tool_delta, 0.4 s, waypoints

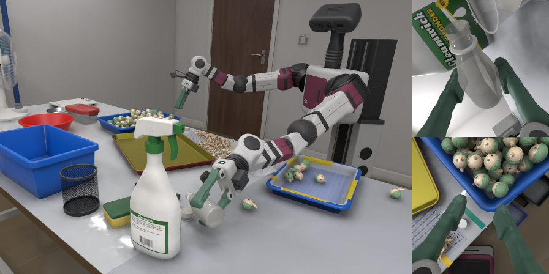R -109 295 1362, -40 91 -14, 17 22 96, 40. L 12 338 543, -51 38 -77, 38 91 19, 40. Camera 402, 2 31 95, 100 -5 0

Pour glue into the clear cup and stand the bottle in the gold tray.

R500500500 L499496498503497506491
